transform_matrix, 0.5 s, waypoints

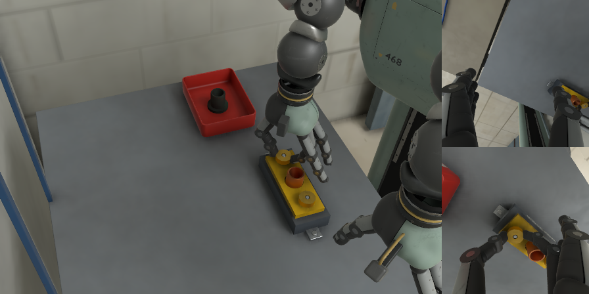R 379 -96 60, 1 0 -100, -38 92 0, 21, tips 0 -21 144, 23 79 145, 0 18 146, -23 84 143. L 523 200 183, 0 0 -100, 0 -100 0, 126, tips 0 76 145, 23 -74 147, 0 -74 147, -23 -74 147. Base. Camera 915 284 785, -47 -48 -74, -73 68 2
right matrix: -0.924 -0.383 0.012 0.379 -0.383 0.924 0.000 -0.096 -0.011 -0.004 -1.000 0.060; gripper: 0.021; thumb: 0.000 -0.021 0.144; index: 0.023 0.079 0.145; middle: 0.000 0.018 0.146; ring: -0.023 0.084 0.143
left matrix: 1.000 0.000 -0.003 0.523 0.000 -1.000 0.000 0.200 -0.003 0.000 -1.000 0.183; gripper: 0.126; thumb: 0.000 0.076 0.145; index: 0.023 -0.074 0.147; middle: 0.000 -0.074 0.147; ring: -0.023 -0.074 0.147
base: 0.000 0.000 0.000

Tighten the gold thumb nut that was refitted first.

right matrix: -0.912 -0.411 0.009 0.379 -0.411 0.912 0.001 -0.096 -0.009 -0.003 -1.000 0.060; gripper: 0.024; thumb: 0.000 -0.022 0.144; middle: 0.000 0.019 0.146; ring: -0.023 0.084 0.142
